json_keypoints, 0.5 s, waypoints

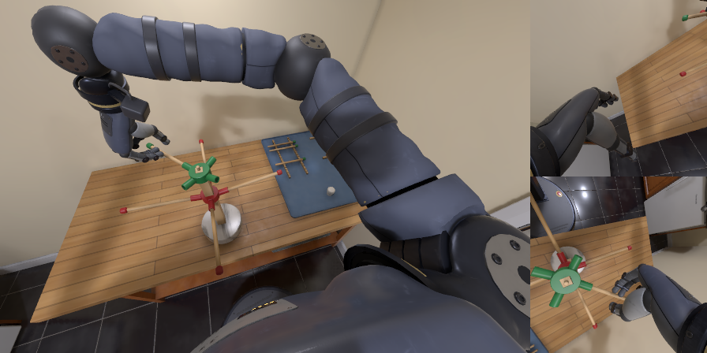R 515 65 378, 43 -43 -79, -22 80 -56, 17, tips 15 30 125, 23 62 125, 6 62 125, -10 40 66, -22 39 60. L 380 421 394, 0 0 -100, -100 0 0, 96, tips 15 12 123, 21 -106 124, 4 -106 125, -13 -107 122, -28 -104 102. Base. Camera 118 -30 666, 57 -26 -78, -42 -91 0
{"right": {"points": [463.1, 117.4, 472.7, 518.9, 50.6, 388.1, 510.7, 79.9, 367.6], "thumb": [14.8, 30.0, 124.8], "index": [22.7, 61.7, 125.2], "middle": [5.5, 61.6, 125.0], "ring": [-9.9, 40.0, 66.1], "little": [-21.6, 39.1, 59.8]}, "left": {"points": [379.7, 420.8, 513.9, 321.6, 420.6, 393.9, 437.6, 420.6, 393.9], "thumb": [15.1, 12.0, 123.1], "index": [21.1, -105.7, 124.2], "middle": [4.0, -106.2, 125.3], "ring": [-12.5, -106.9, 121.6], "little": [-28.1, -104.4, 102.2]}, "base": [0.0, 0.0, 0.000]}

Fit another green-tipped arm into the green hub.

{"right": {"points": [502.4, 27.1, 478.6, 536.6, -38.2, 382.2, 541.7, -5.3, 368.4], "thumb": [14.9, 31.2, 124.9], "index": [22.7, 61.3, 125.0], "middle": [5.5, 61.4, 124.9], "ring": [-9.9, 39.9, 66.2], "little": [-20.5, 39.1, 59.0]}, "left": {"points": [380.0, 419.7, 514.0, 321.9, 419.6, 394.0, 437.9, 419.7, 393.9]}, "base": [-0.1, 0.0, 0.000]}
